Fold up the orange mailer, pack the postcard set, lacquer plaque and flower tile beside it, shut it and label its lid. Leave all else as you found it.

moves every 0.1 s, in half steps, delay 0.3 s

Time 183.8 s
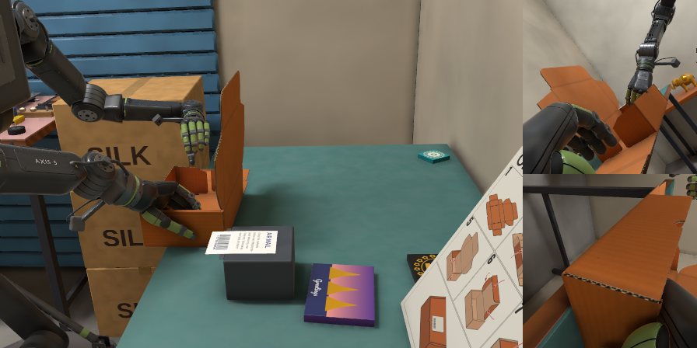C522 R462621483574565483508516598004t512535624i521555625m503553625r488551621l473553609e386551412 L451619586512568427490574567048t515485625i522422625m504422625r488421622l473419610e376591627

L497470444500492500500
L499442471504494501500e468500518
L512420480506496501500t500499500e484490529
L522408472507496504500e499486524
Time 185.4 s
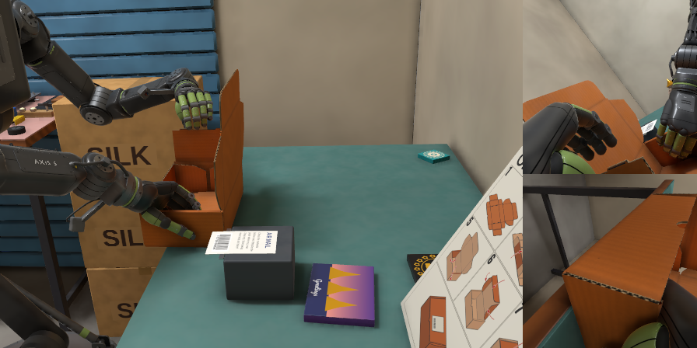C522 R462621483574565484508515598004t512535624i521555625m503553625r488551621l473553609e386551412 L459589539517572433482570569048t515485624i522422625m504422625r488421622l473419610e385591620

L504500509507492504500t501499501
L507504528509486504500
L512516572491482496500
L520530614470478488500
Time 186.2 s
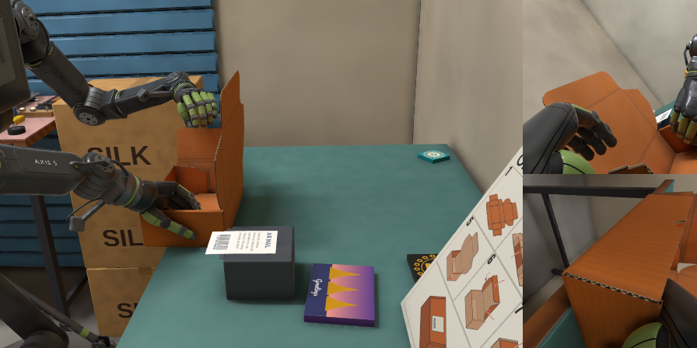C522 R462621483574565484508516598004t512535624i521555625m503553625r488551621l473553609e386551412 L462593557531564430474577559047t515484625i522422625m504422625r488421622l473419610e373595623

hold
hold
L495524526498500500500t500507500i499494501m500494500r500494500l500494500
L490550553494500497500
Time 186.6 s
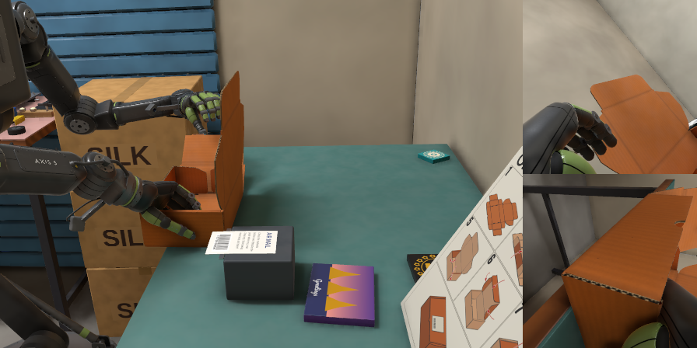C522 R462621483574565484508516598004t512535624i521555625m503553625r488551621l473553609e386551412 L464595569537552423477585547047t515484625i522422625m504422625r488421622l473419610e371597621

L488560563491500496500
L490560551491500496500
L501562504491500496500
L512560458491500496500e522514460
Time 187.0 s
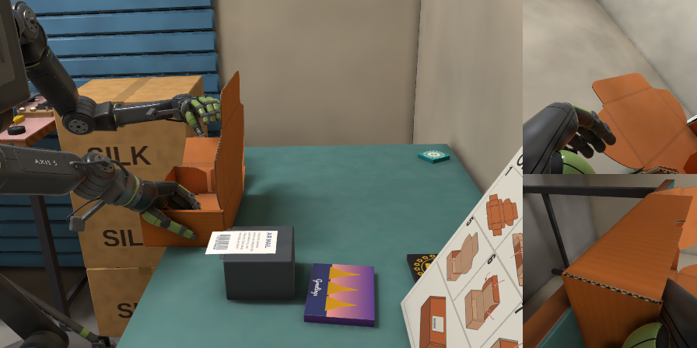C522 R462621483574565484508516598004t512535624i521555625m503553625r488551621l473553609e386551412 L463602577538550422479587545058t515490625i521417626m504417625r488416622l473413610e369598620

L509530443494500497500
L501504443i502505500
L507482432506504503500i502511501
L518464428507508504500i502511500
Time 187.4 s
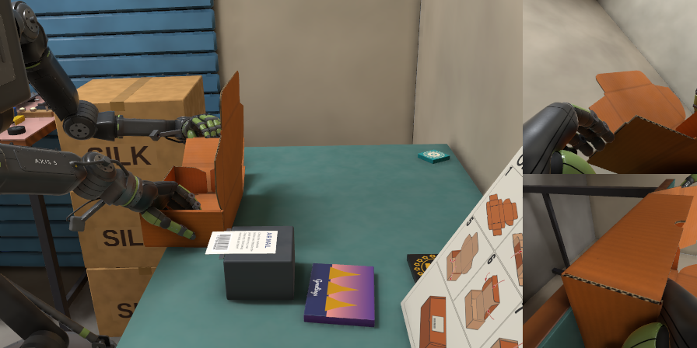C522 R462621483574565483508516598004t511534624i521554625m503552625r488551621l473553609e386551412 L463612576540540418482592536065t515491625i519406625m504416625r488415622l473413610e372600614

L524460419508510500500i501509500
L522466409507510495500i500508500
L515478405510512492500e532498474
L507492412513516486500e535494478
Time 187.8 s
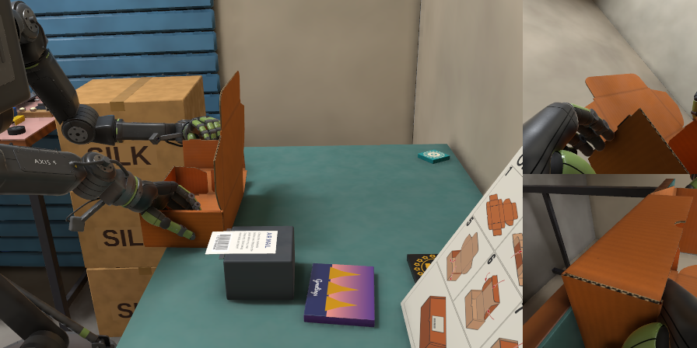C522 R462621483574565483508516598004t512534624i521554625m503553625r488551621l473553609e386551412 L465607563537543417483590539061t515491625i522414625m504416625r488415622l473413610e375601610

L506508428522520480500t501500500i499505500r500503500l500503500
L509518445529524475500t502493500m500502500r500506500l500506500
L510522461534524470500t502489500i499512500
L509526473537520468500t501488500m500502500
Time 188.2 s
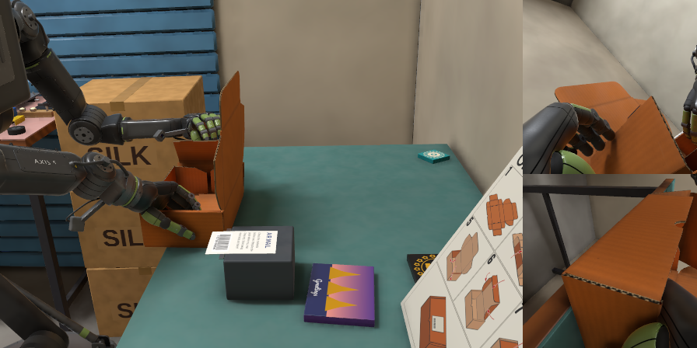C522 R462621483574565483508516598004t512534624i521554625m503553625r488551621l473553609e386551412 L467603545532546417496588547066t513494624i522410625m504416625r488415622l473413610e383599605

L509532485537516467500t500487500i500517501m500503500
L507534495531512467500t499487500i500519500
L505526497518508479500t499485500i500519500
L503512494506504491500t499484500i500516500
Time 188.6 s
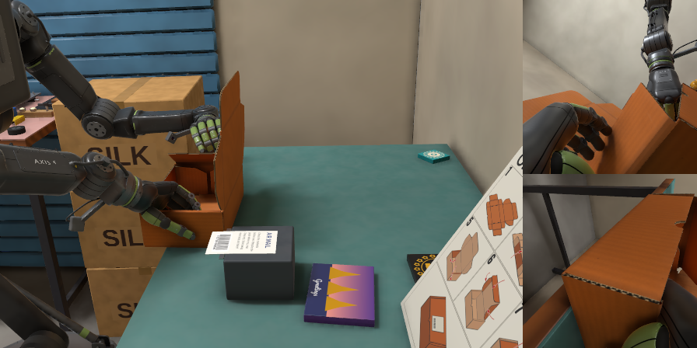C522 R462621483574565483508516598004t512534624i521554625m503553625r488551621l473553609e386551412 L469607539531560426523571567069t515495624i521405625m504417625r488421622l473419610e392595606

Lt500488499m500503500r500502500l500503500
Lt499495499m500504500r500505500l500505500
Lt499496499i500506500m500504500r500505500l500505500
L500500500502500500500t499495500m500503500r500505500l500504500
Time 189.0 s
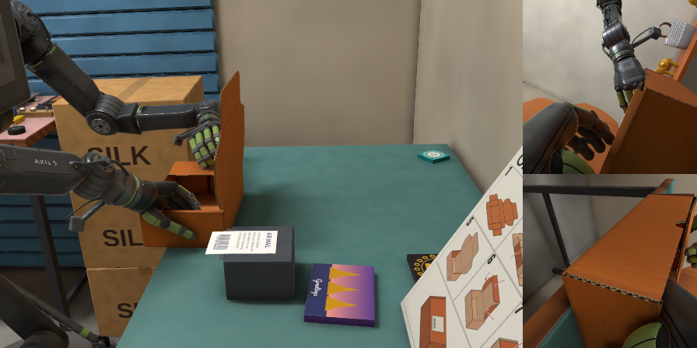C522 R462621483574565483508516598004t511534624i521554625m503553625r488551621l473553609e386551412 L470611539536564432534559573050t514485625i521420625m504419625r488421622l473419610e393594606

L498504500509498504500i501506500m500502500
L496510499519496508500t500494500i501507500m500502500l500502500
L496512499522496511500t501494499i501507499m500502500r500502500l500502500
L496514499520496510500t502494499i500508499m500503500r500503500l500503500
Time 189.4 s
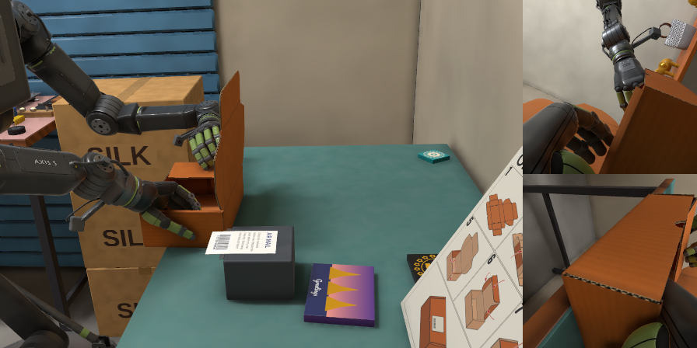C522 R462621483574565483508516598004t511534624i521554625m503553625r488551621l473553609e386551412 L470611539536565433534558574046t513483624i521420626m504424625r488427622l473425610e393594606

L496516497524496511500i500507499m500503500r500503500l500503500
L495516495528496512500t501496500l500503500
L496516491530496512500t501496500i500505500m500502500r500502500
L496518491530496512500t501495500i500505500m500502500r500502500l500502500
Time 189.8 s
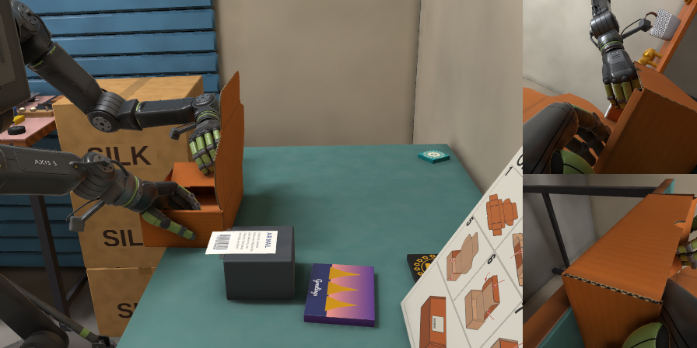C522 R462621483574565483508516598004t511534624i521554625m503553625r488551621l473553609e386551412 L469614539533577445527548583037t513478624i521425625m504427625r488430622l472428610e394592609

L498516491530496512500t501493499i500506500m500503500r500503500l500502500
L497516493530496512500t501491498i500506499m500504499r500503500l500503500
L497514493530498512500t502490498i500507499m500504499r500503500l500503500
L497512493530498514500t502489498i500506499m500504499
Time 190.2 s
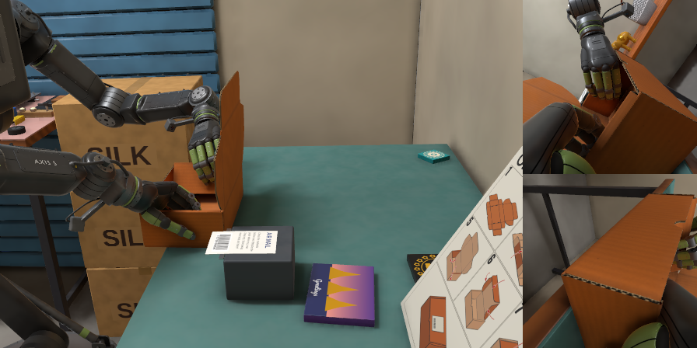C522 R462621483574565483508516598004t511534624i521554625m503553625r488551621l473553609e386551412 L468618539527590465521530593031t513476624i521429625m504430625r488433622l472431610e398588610

L497510495524500513500t503488498i500505499r500502500l500502500
L497508495518500510500t503488498i500505499m500503500
L497508495515500509500t503487497i500506499m500503500r500502500l500502500
L496508497511502506500t503486497i500507499m500503500r500502500l500502500
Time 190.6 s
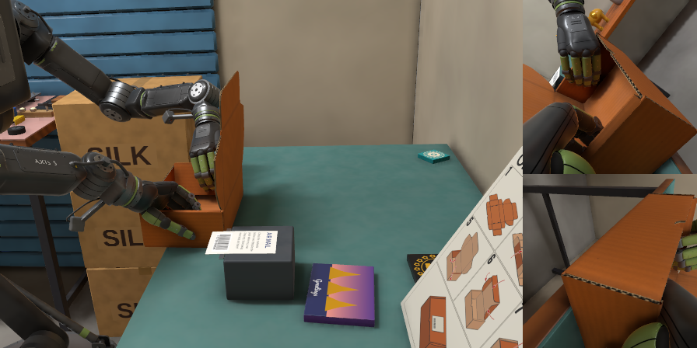C522 R462621483574565483508516598004t511534624i521554625m503553625r488551621l473553609e386551412 L467621539519597487516510598022t512472623i521435625m504435624r488436622l472434610e405584607

L498506500506502503500t504485496i500507499m500503500r500502500l500503500
L498506502504502503500t504484495i500508498m500504499r500503500
L498508502t504483495i500509497m500505499l500503500
L498506502t504483495i499510497r500504498
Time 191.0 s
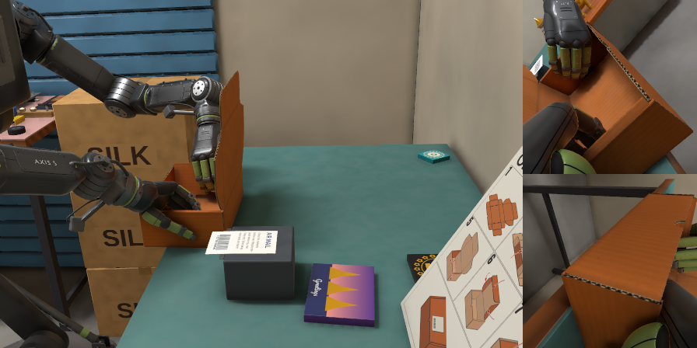C522 R462621483574565483508516598004t511534624i521554625m503553625r488551621l473553609e386551412 L467621540514599497516500599017t512469623i521437625m504437624r488439622l472437610e407582606

L498506502500500500500t504482495i499510497m500505499r500504498
Lt505481494i499511497m500506498
Lt505480493i500512496l500501500
Lt506480493i500513496m500507497
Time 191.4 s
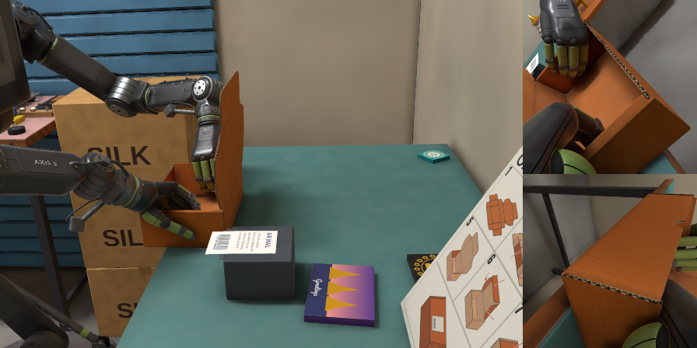C522 R462621483574565483508516598004t511534624i521554625m503553625r488551621l473553609e386551412 L467622541514599498516499599013t512467623i521438625m504439625r488440622l472440610e408582606

Lt506478492i500513496l500501500
hold
Lt506477491i499514495m501507497
hold
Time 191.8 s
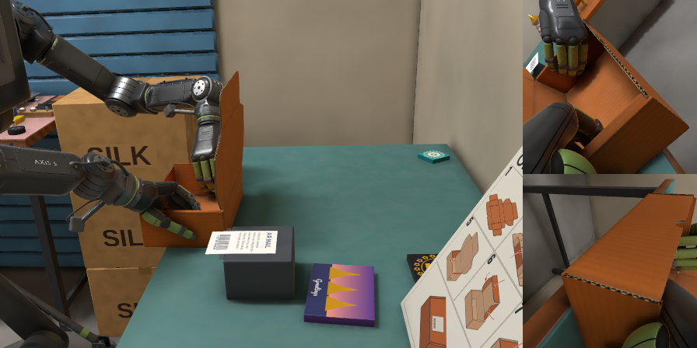C522 R462621483574565483508516598004t511534624i521554625m503553625r488551621l473553609e386551412 L467622541514599499516499599011t512466623i521439625m504440624r488441621l472441610e407582606

hold
hold
L496504497496500501500
L498504500491500502500
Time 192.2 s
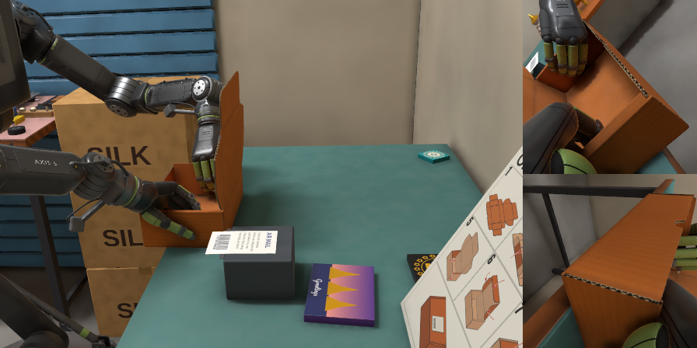C522 R462621483574565483508516598004t511534624i521554625m503553625r488551621l473553609e386551412 L467622541514599499516499599010t512465622i521440625m505440624r488441621l472441610e407582606

L498504502489502502500
L497504504489502502500t507477491m500508496r500503499
L497504504489500502500
L499504504489500502500
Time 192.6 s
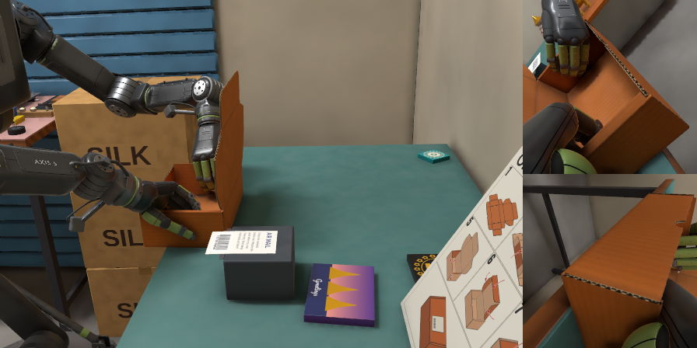C522 R462621483574565483508516598004t511534624i521554625m503553625r488551621l473553609e386551412 L467622541514599494516503599009t512464622i521440625m505440624r488441621l472441610e407583606

Lt507479492i499515494r501504499
L500504502m500509496l501502499
hold
hold
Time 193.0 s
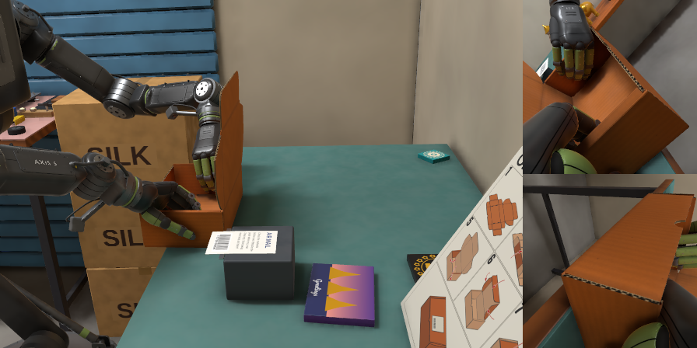C522 R462621483574565484508516598004t511534624i521554625m503553625r488551621l473553609e386551412 L467622541513599489516509598008t513463622i521440625m505440624r487441622l472441610e405583607

Lt507480492r500505498l500502500
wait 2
L498506500504500501500
L498510498510500500500t507481493m500509495l500500499
L499514496513500498500
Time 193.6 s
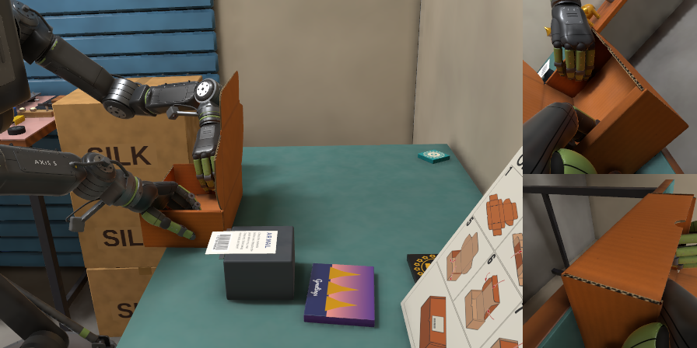C522 R462621483574565484508516598004t511534624i521554625m503553625r488551621l473553609e386551412 L467622541513599489516509598008t513463622i521440625m504440624r487441622l472442610e405583607

L499516496513500498500
L499518496512500500500i499512495m500506497l501501500
L499520496514500501500
L499524496512500500500t505480492i499509496r500501500
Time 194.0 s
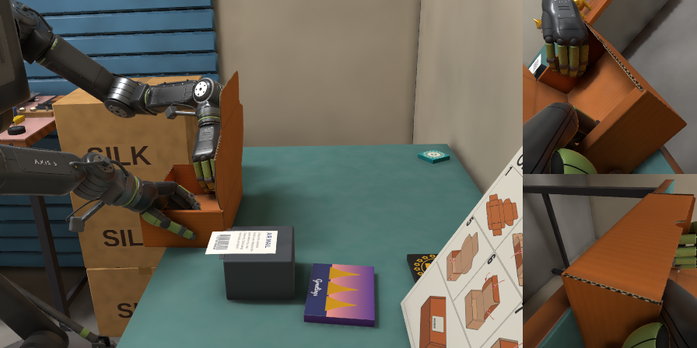C522 R462621483574565484508516598004t511534624i521554625m503553625r488551621l473553609e386551412 L467623541514599497516500599004t514462622i521443624m504444622r488444620l472442609e407582606

L498524498510500500500t504480492i499509497m501503499
L498522498
L498520498
hold
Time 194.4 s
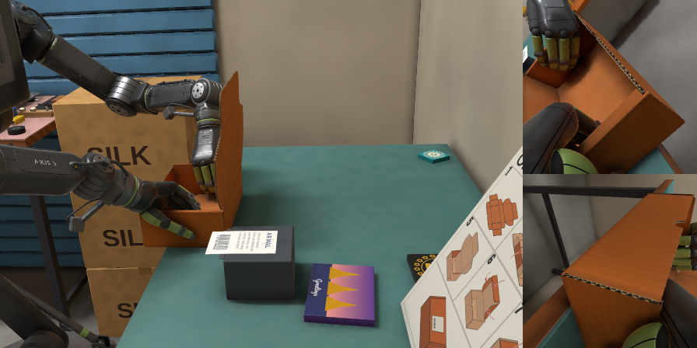C522 R462621483574565484508516598004t511534624i521554625m503553625r488551621l473553609e386551412 L467624541515599507516491598004t516463622i520444623m504445621r488445620l473443609e408581605

Lt502480492r500501500
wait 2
L498508498496500501500t500489497i500504499m500501500
L498500498492498498500t501500500i500501500m500501500r500499500
L500496498493498496500t500502500i500498500m500498500r500498500l500498500
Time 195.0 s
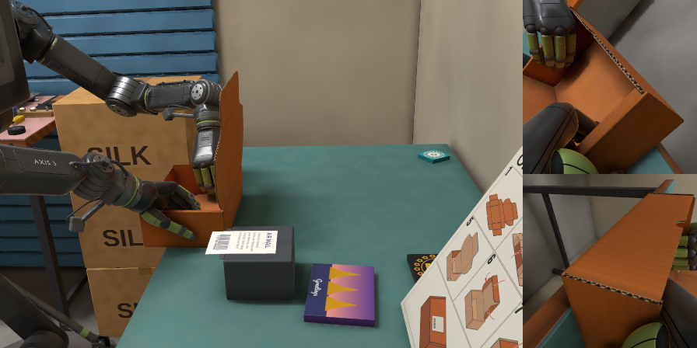C522 R462621483574565484508516598004t511534624i521554625m503553625r488551621l473553609e386551412 L467625541515599507516491598004t516463623i520444623m504445621r488445621l473443609e408582604

L500492498493500495500t500503500i500496500m500496500r500496500l500496500
L500488500491500486500l500496500
L502488502488502477500
L502490502491504474500t500500499
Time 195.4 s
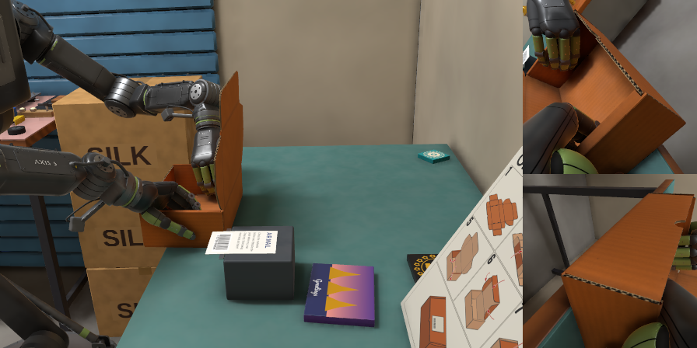C522 R462621483574565484508516598004t511534624i521554625m503553625r488551621l473553609e386551412 L467624541518598503515495599011t516467623i520441624m504442622r488443621l473441609e407583606

L500490502495504473500
L498492500497502473500i500502499m500501499
L500494502495502473500
L500494502495502473500
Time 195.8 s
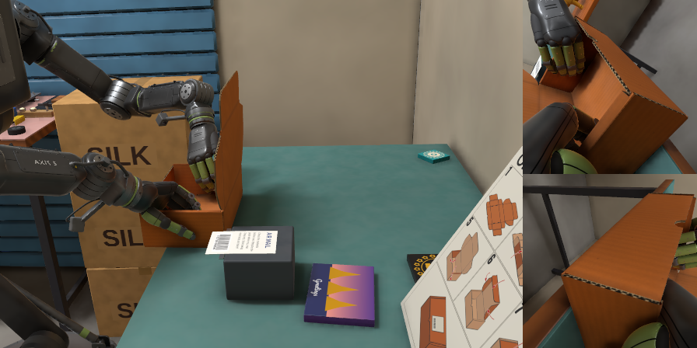C522 R462621483574565484508516598004t511534624i521554625m503553625r488551621l473553609e386551412 L468621541538592496517498599014t516468623i520438624m504440622r488441621l473439609e401586611

L498496502497504473500i500503499
L498496502497504473500
L500496502495502475500
L502496502497502473500
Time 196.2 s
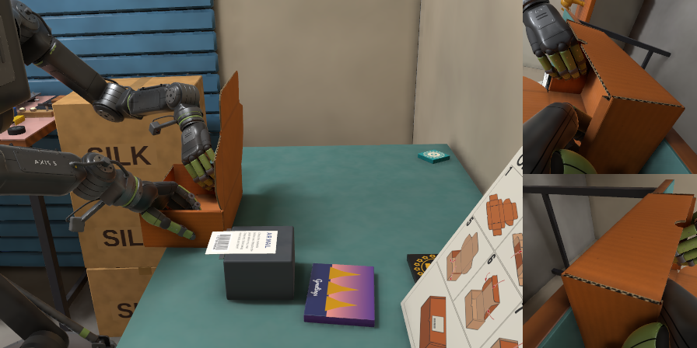C522 R462621483574565484508516598004t511534624i521554625m503553625r488551621l473553609e386551412 L468620541554584493518497598014t516468622i521439624m504440622r488441621l473439609e395588616

L500498500499502473500i499504499
hold
L500500500501502496500m500501500
hold
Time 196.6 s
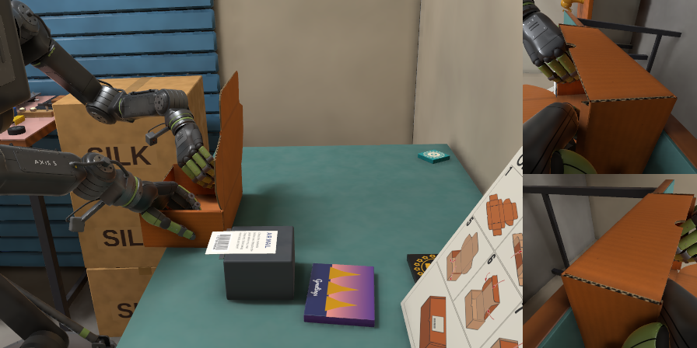C522 R462621483574565484508516598004t511534624i521554625m503553625r488551621l473553609e386551412 L468619541570570489519495598013t516468622i520439624m504440621r488441621l473439609e389590619

L502500502500500500500
Lt499500502i501496502m500498504r500503501l499504500
Li501495502
L502502500t500499501i501495501m500500502r500504501l500504500
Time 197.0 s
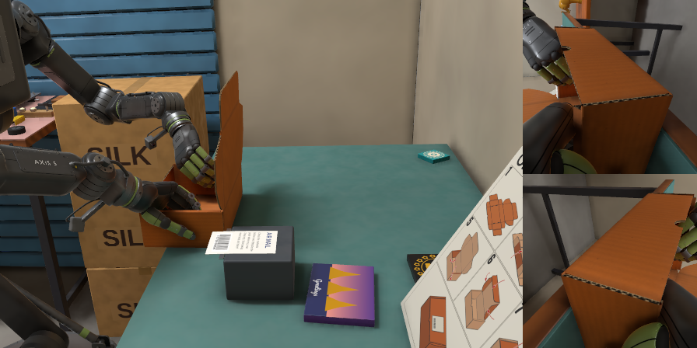C522 R462621483574565484508516598004t511534624i521554625m503553625r488551621l473553609e386551412 L469619541571570489520495598013t516468622i520440624m504441621r488441621l473439609e388591619

L502502500t500496500m500499500r500505500l500504500
Lt500495500r500500499l500504500
Lr500500499
Lt500495499i500503500m500502500r500497499l500494500
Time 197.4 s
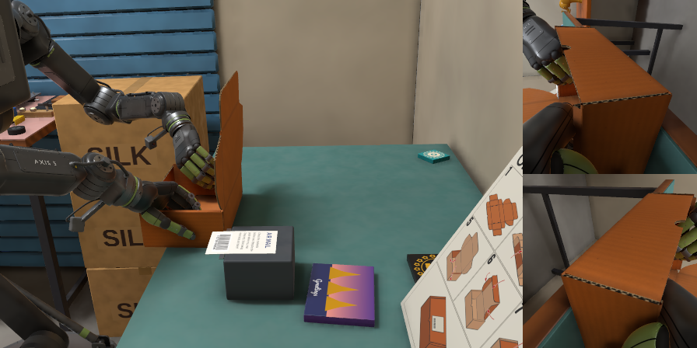C522 R462621483574565484508516598004t511534624i521554625m503553625r488551621l473553609e386551412 L469619541571570489520495598016t515467624i521434625m504438625r487444623l473444609e388590619

Lt502484494i500509498m500506498r500499500
Lt503474488i500515495m500509496r501501499
Lt503473487i499514495r501502499
Li499512496m500508497r501504499l500501500
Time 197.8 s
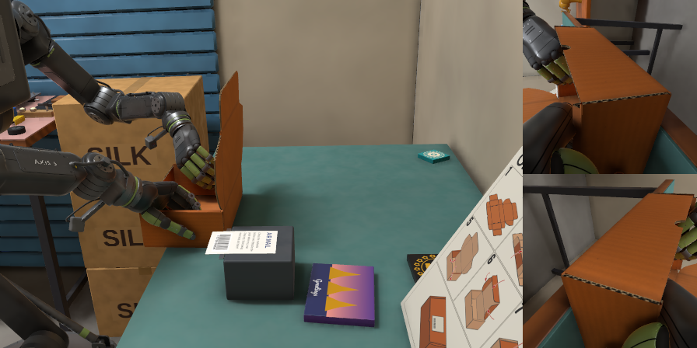C522 R462621483574565484508516598004t511534624i521554625m503553625r488551621l473553609e386551412 L469619541571570489520495598011t515464624i521436625m504439625r487441622l473441609e388590619

Lt504477489
hold
hold
Lr500504498
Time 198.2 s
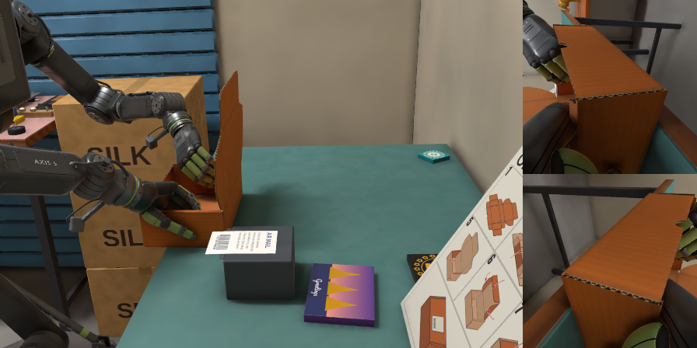C522 R462621483574565484508516598004t511534624i521554625m503553625r488551621l473553609e386551412 L469619542571570490520495598005t514460622i520440624m504441624r488443621l473440609e388590620

L499508494503496494500
L500516492506492491500
L500522492507490493500
L502528492509490498500
L502532492508492500500
L503536494508494500500t505475489r500502500
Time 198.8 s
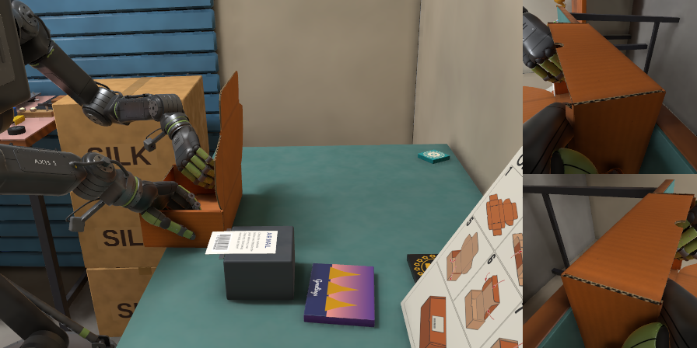C522 R462621483574565484508516598004t511534624i521554625m503553625r488551621l473553609e386551412 L469620542574567494515491598004t514460622i520441624m504442624r488443621l473441609e386592618

L503534494506496501500
hold
L503530496502500502500
hold
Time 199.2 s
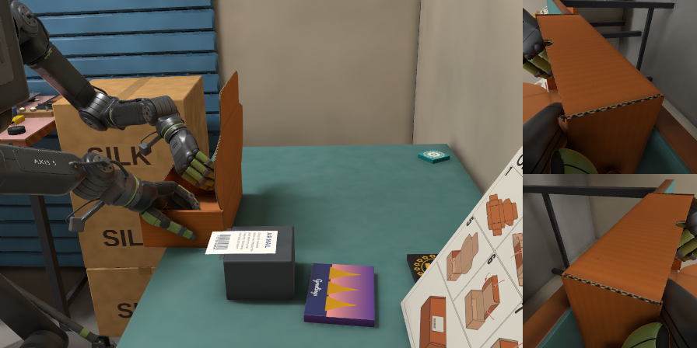C522 R462621483574565484508516598004t511534624i521554625m503553625r488551621l473553609e386551412 L469621541576565502509486599004t512462623i520442623m504443623r488444621l473441609e386594615

Lt506474488m501504499r501500500
L501532496502500500500
L501534496504498501500
L501536496r500502499
L501536496504500501500
L501536496
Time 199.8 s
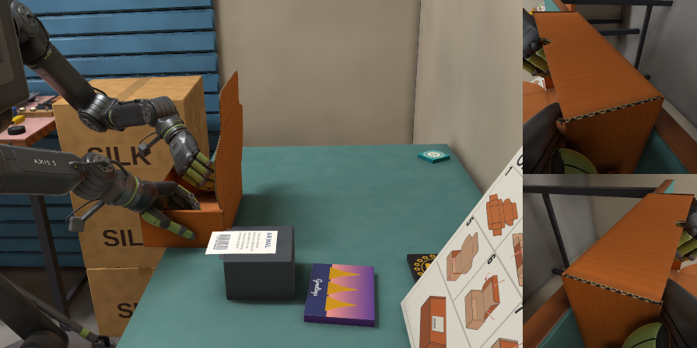C522 R462621483574565484508516598004t511534624i521554625m503553625r488551621l473553609e386551412 L469621541575566504508486599004t512462623i520443623m505443624r488444621l473441609e386595614

R504502499 L504502499500500500500
hold
R502504498500500498500
hold
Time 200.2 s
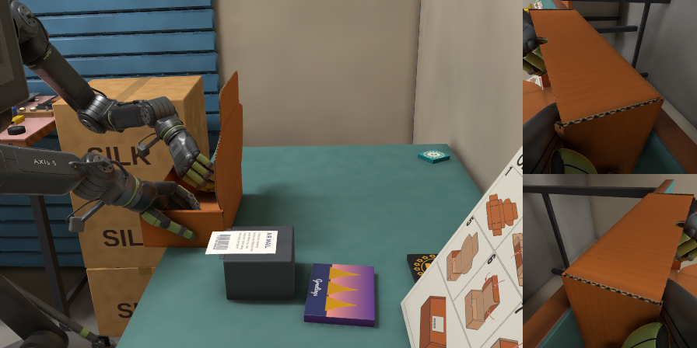C522 R462621483574565484508516598004t512535624i521554625m503553625r488551621l473553609e387550412 L469621541575566505507485599004t511462623i520442623m505443624r488444621l473441609e386595614

hold
R505486505513492505500t503518494i499492497m501496498r500499499 L496502499494508501500
R506464509523486509500t500502500i500499500m500499500r500499500 L494500501489516502500
R484440511517488505500t500498500i500502500m500502500r500502500l500502500 L494498501489518502500
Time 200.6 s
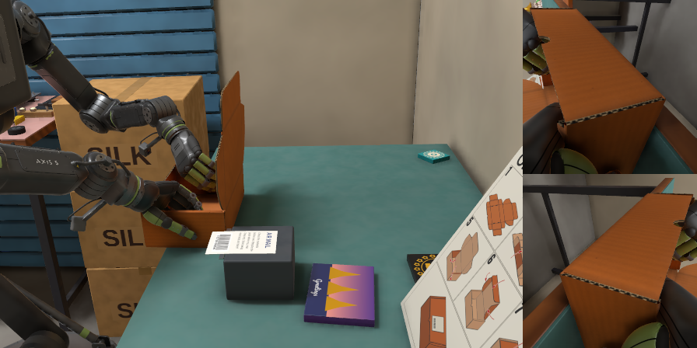C522 R462621482574565483508516598004t512535624i521555625m503553625r488551621l473553609e386551412 L470621541575566505507485599004t512461623i520442623m505442624r488444621l473441609e386595614

R453432509t500497499i500505500m499504500r500504500l500504500 L493498496490516500500t504474488
R448432506t500494499i500510500m500511500r500509500l500514500 L493498496492510498500i500509496
R458436504502500498500t501483498i500521500m500519500r500518500l499521501 Li500511496m500505497
R477460502t502480499m500522500r500522501l500521500 Lt502483493i500507498m500504498
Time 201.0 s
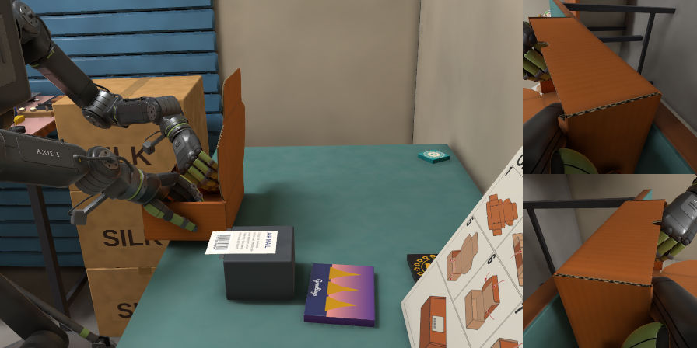C522 R460613484571570496501505600010t513530625i521555625m504554625r488553621l473554609e385540408 L470621541574567495516491598004t513461623i520441624m505443624r488445621l473441609e387591619

R492486500t502489500i500514500m500516500l500515500 Lt503482493m500505498
Rm501508500r500511500l501509500 Lt504479491i500508497m500506498r500504498
Ri500503500 Lt505475489i500509496m500507497r500505498
hold
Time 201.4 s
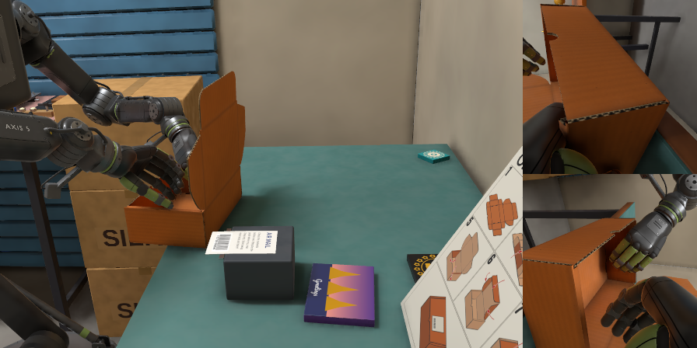C522 R453602484572569496501504600051t515512624i521577625m503578625r488576622l472579609e381536405 L469621541574567491518493598005t512461623i521442624m505442624r488442621l473441609e387591619

R498498502t500501500 Lt505474488i499510496m500508496r501504499l500502500
L495498503m500508497
Lt504474488
hold
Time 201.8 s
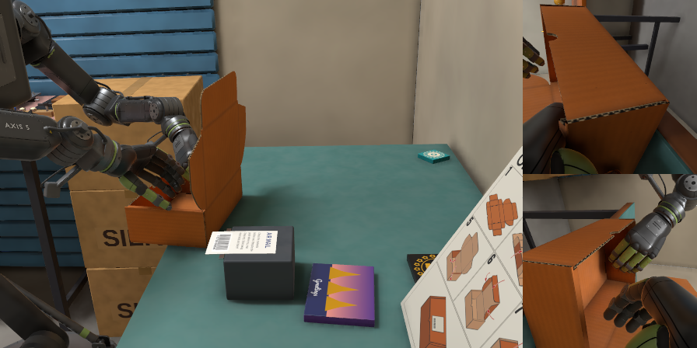C522 R453602484572569496501504600053t515512624i521580625m504580625r488581622l473583610e381536405 L469621541574567491518493598004t512461623i521442623m505442624r487443621l473441609e387591619

L498498502
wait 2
R486474479502502502500
R476454457507508505500 L502498502
R480454447516518511500 L517498505498498500500
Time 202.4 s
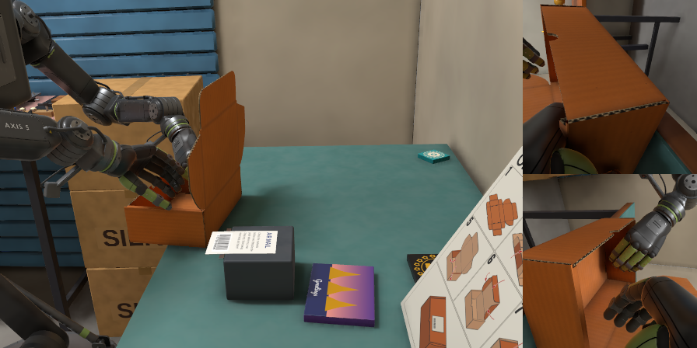C522 R453602484572569496501504600052t515513624i521580625m504580625r488581622l473583610e381536405 L469621541574567491518493598004t512461623i521442623m505442625r488442621l473442609e387591620

R490468449525526519500 L537498509498496500500
R500480449534534525500 L547496511500496500500
R506486450537540528500 L549496512500496500500
R506486450537542530500e465504489 L547498511498496500500
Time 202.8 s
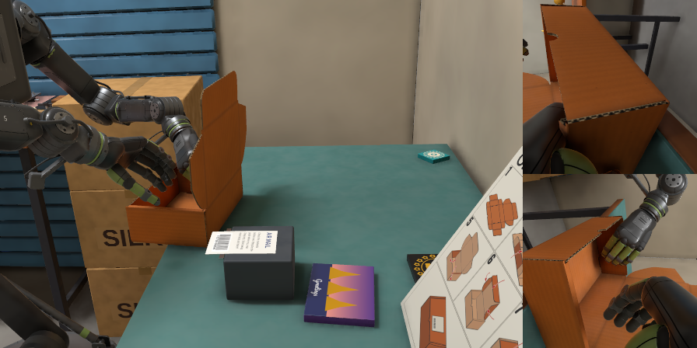C522 R450595475567574496510496599052t515513624i521580625m504580625r488581622l473583610e370528400 L472621542574567492517493598004t512461623i521442623m505442625r488442621l473442609e389590619

R504486450539542530500e462512488 L544498513498496500500
R502488449539542530500 L544496513500496498500
R506488448537542530500 L546496513500496498500
R514488452535542527500 L546496513498496500500
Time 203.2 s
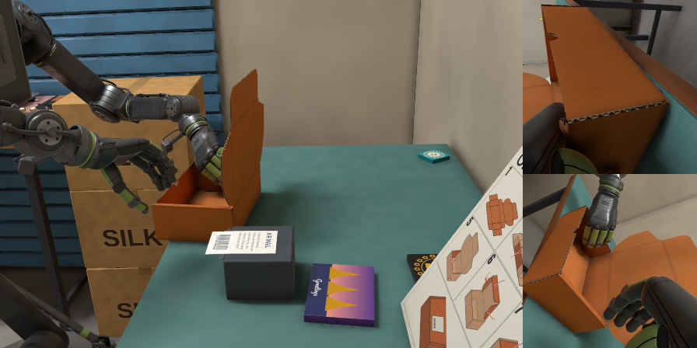C522 R450592464549587501542475587052t515513624i521580625m504580625r488581622l473583610e362527397 L483621544574567494514493599004t512461623i521442623m505442625r488442621l473442609e395588616

R523492456530540526500 L544498513498494500500
R544494464518540522500 L544498513
R567496472506538520500 L546496513498496500500
R582500479499536518500 L546498513498496500500t504475489m500509496r500505498
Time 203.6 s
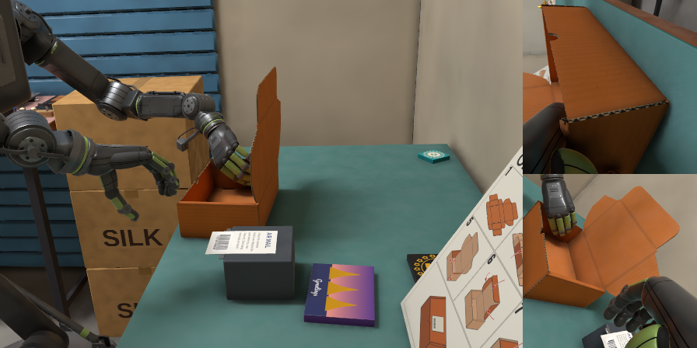C522 R452591453531594514572467560052t515513624i521580625m504580625r488581622l473583610e358528396 L493621547574567496511493599004t512461623i521442623m505442625r488442621l473442609e401585612

R587500480495536517500 L546498513500496500500
R589500481493536517500 L544496513500496498500
R589500481493536515500 L544496513498496498500
R589500483493536515500 L544496513498494500500
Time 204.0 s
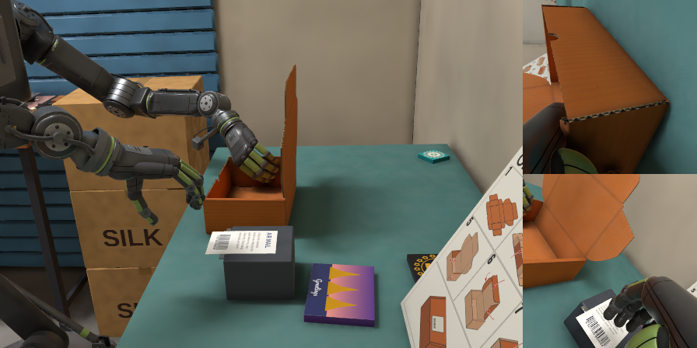C522 R467591447520597512591477536052t515513624i521580625m504580625r488581622l473583610e373524401 L504621550574567498508493599004t512461623i521442623m505442624r488442621l473442609e407582607

R589500481493536517500 L542498512
R589502481493536517500 L525502509500498498500
R583502484493534515500 L506504503
R551498492496522509500
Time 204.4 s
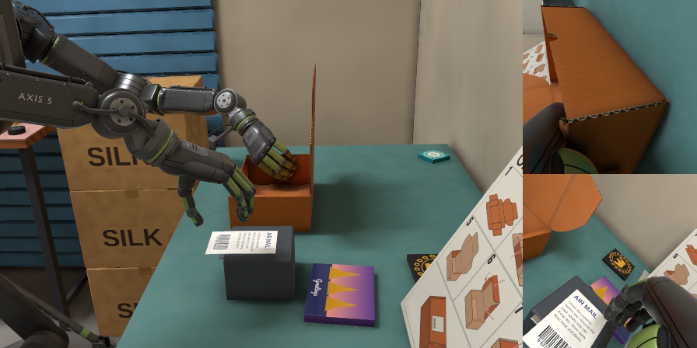C522 R487592442509600504599491510052t515513624i521580625m504580625r488581622l473583610e392523413 L514621552574567501505493600004t512461623i521442623m505442624r488443621l473442609e413578601

hold
hold
hold
L495502505498514498500t503481492i500507498m500507497r500504499
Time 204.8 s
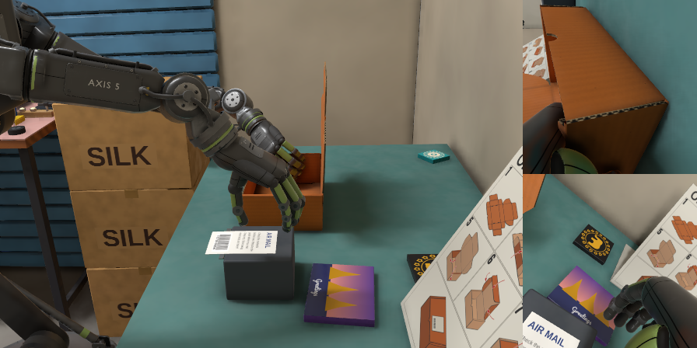C522 R501592439499600501599501490052t515513624i521580625m504580625r488581622l473583610e403525424 L516621553574567502504493600004t512461623i521442623m505442624r488443621l473442609e414577600

L494500509499528496500t501493498i500502499m500502499r500501500
R499498504 L494500509499522496500t500501500i500499500m500499500r500498500l500499500
L495500507t499503500i500498500m500496500r500495500l500496500
L495506505t499504500i500497500m500495500r500494500l500495500
